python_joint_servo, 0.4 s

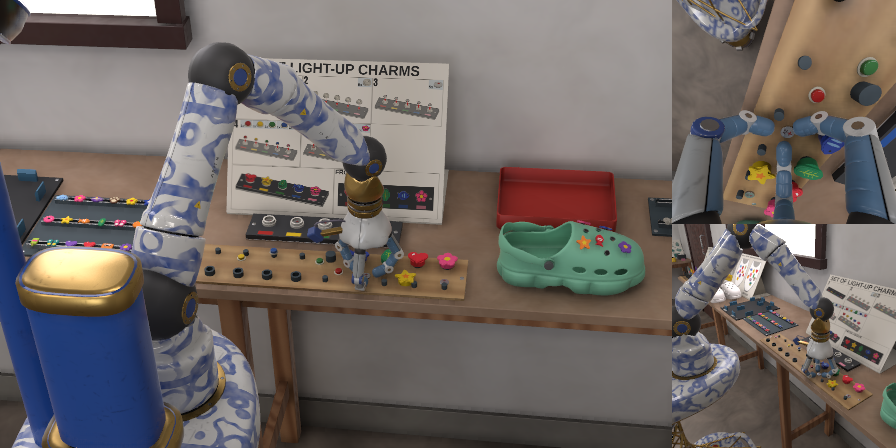R joints 13 36 -27 109 25 41 -49, 424 -245 1, 0 2 -100, 99 -10 0, 24, tips 0 -20 132, 17 10 132, -17 10 132. Torso joints 451. Base. Camera -1129 -495 1236, 80 15 -58, 16 -99 -4
arm.servo_j([0.227, 0.632, -0.472, 1.904, 0.437, 0.720, -0.858])
arm.gripper.move(0.024)
arm.move_thumb(0.000, -0.020, 0.132)
arm.move_index(0.017, 0.010, 0.132)
arm.move_middle(-0.017, 0.010, 0.132)
torso.move(0.451)
base.move(0.000, 0.000, 0.000)

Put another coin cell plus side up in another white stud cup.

arm.servo_j([0.232, 0.639, -0.466, 1.905, 0.443, 0.710, -0.864])
arm.gripper.move(0.015)
arm.move_thumb(0.000, -0.018, 0.131)
arm.move_index(0.012, 0.007, 0.130)
arm.move_middle(-0.012, 0.008, 0.130)
